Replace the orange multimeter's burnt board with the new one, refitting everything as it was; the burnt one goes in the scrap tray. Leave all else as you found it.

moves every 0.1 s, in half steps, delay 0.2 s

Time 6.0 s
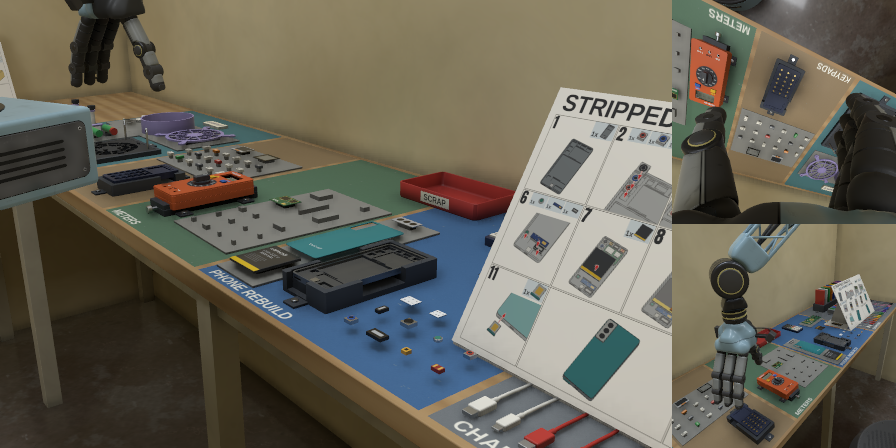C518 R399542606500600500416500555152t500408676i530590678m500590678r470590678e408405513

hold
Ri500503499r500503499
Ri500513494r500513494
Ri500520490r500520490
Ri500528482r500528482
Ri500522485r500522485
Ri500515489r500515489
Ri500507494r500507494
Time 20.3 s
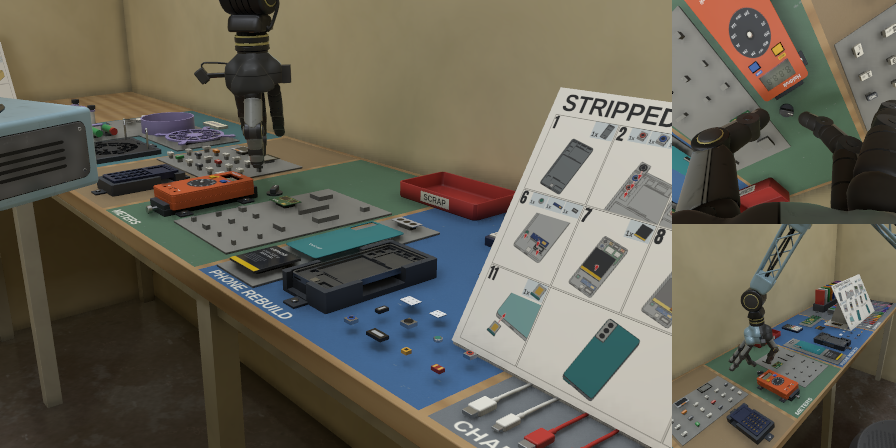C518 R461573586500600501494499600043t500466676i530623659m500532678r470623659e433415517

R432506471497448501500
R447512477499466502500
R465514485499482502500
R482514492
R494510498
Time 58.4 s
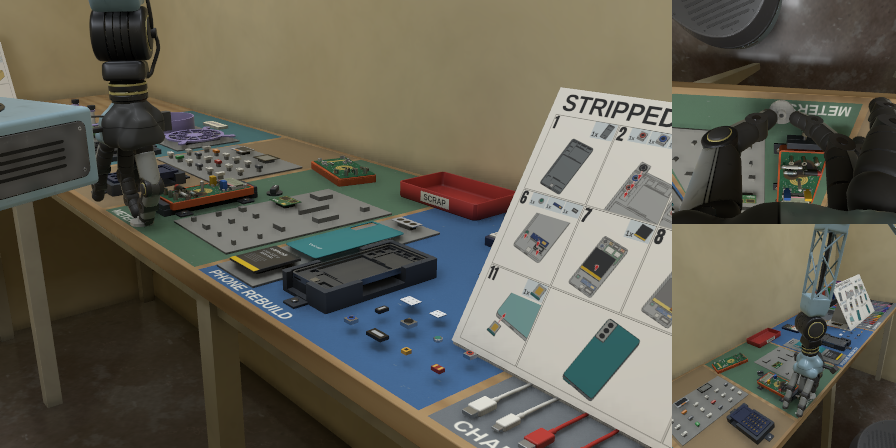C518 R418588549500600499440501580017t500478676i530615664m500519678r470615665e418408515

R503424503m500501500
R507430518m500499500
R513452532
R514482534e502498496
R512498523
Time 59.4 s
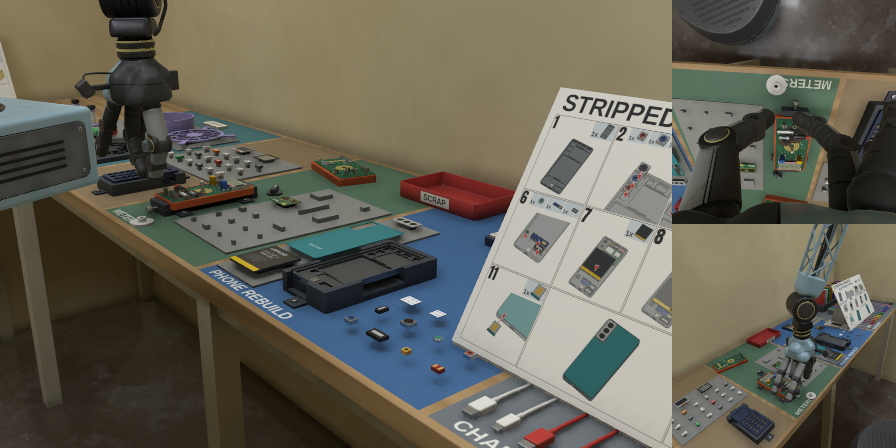C518 R421572555500600499440501580023t500475676i530624657m500522678r470624657e419400503

Rt500491504m500510504
Rt500468507m500532506
Rt500446504m500553503
Rt500446498m500557496
Rt500456493m500540494
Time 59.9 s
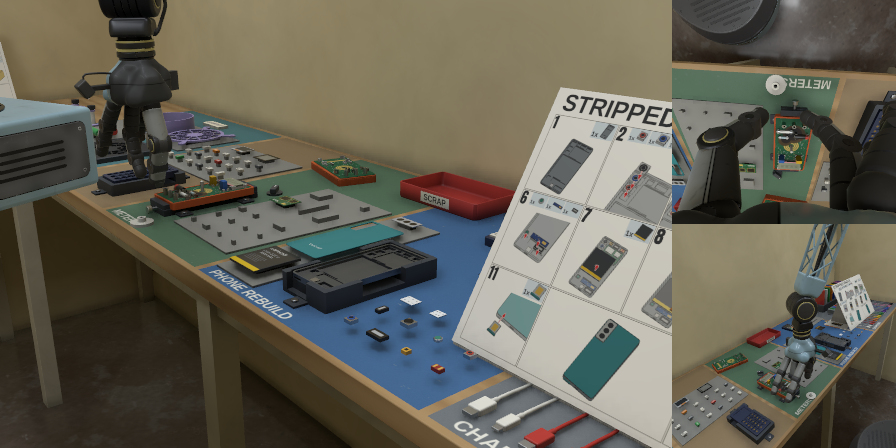C518 R421572555500600499440501580058t500459681i530624657m500541683r470624657e419400504

hold
hold
Rt500495498
Rt500500499m500499499
R502500501t500504499m500495499
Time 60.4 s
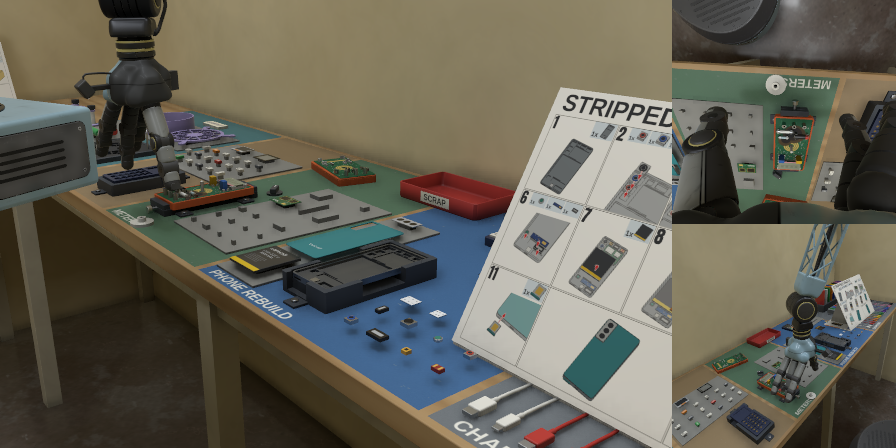C518 R421572555500600499440501580152t500408677i530624657m500590679r470624657e419400504

R503500503t500508500m500492500
R502500505t500510500m500491500
R502500505t500511500m500490500
R502502505t500509500m500489500
R503502503t500507499m500489499
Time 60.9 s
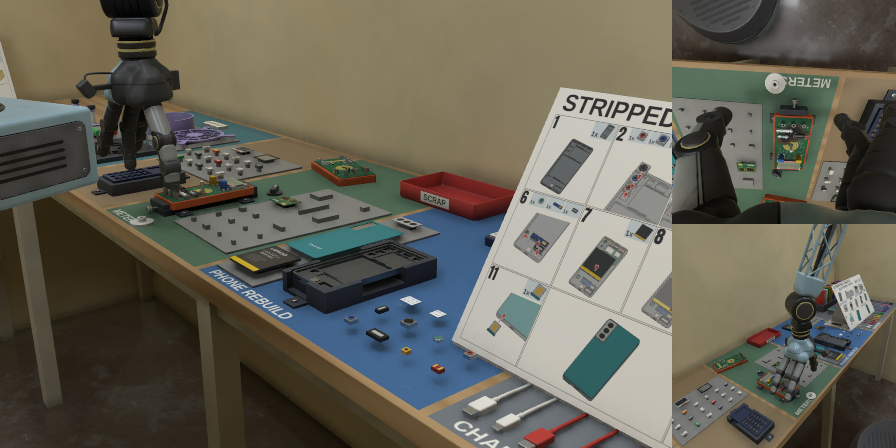C518 R421572556500600499440501580140t500417677i530624657m500580678r470624657e419400504

R503500503t500506499m500489499
R502500505t500506499m500489500
R502500505t500507499m500490500
R502500505t500508500m500489501
R503500503t500508500m500489500
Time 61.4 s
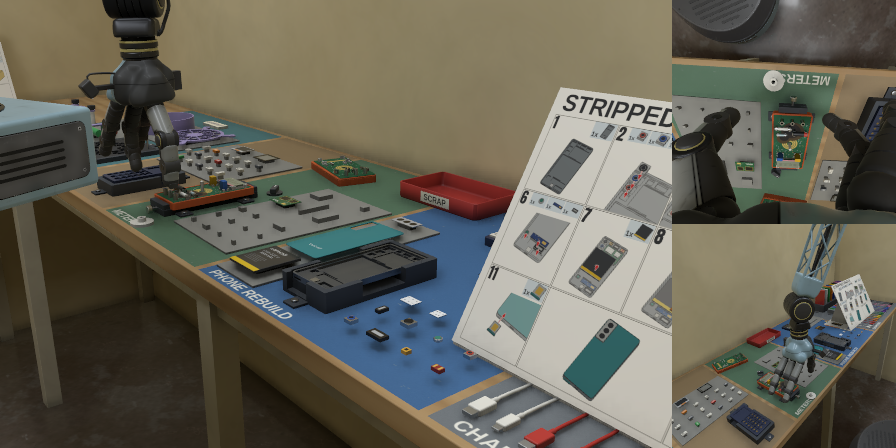C518 R422573557500600499440501580112t500428676i530624657m500563678r470624657e419401505

R502500505t500509500m500488500
R505502509t500509500m500488495
R505502513t500509500m500488490
R507502514t500509500m500489486
R505502513t500509500m500490487
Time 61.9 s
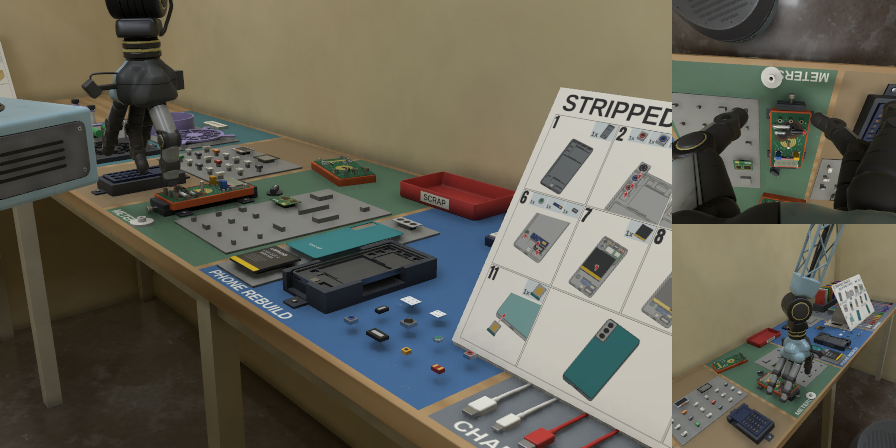C518 R423573559500600500440501580083t500439676i530624657m500545676r470624657e420401505

R505502513t500509499m500490492
R507502514t500510494m500490496
R507502514t500511489m500491499
R507502514t500511485m500494499
R505500513t500511487
